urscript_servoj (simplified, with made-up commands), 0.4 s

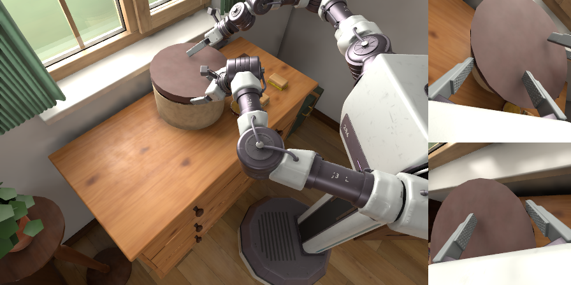R joints 49 89 -52 106 -45 -21 -50, 541 -548 208, 71 -14 -69, -42 -87 -25, 104. L joints 80 -20 -79 74 -63 -45 -40, 517 -322 203, 53 -48 -70, -49 -85 21, 104. Torso joints 817. Camera 525 325 847, -6 -54 -84, -100 2 6
right: servoj([0.8633, 1.5488, -0.8999, 1.8518, -0.7898, -0.3715, -0.8715])
right: rq_move(0)
left: servoj([1.3949, -0.3548, -1.3806, 1.2880, -1.0967, -0.7881, -0.7030])
left: rq_move(0)
set_torso([0.817])

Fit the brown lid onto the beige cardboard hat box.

right: servoj([0.8633, 1.5204, -0.8989, 1.8380, -0.8035, -0.3696, -0.8698])
left: servoj([1.3774, -0.3341, -1.3950, 1.2920, -1.0423, -0.7617, -0.7432])
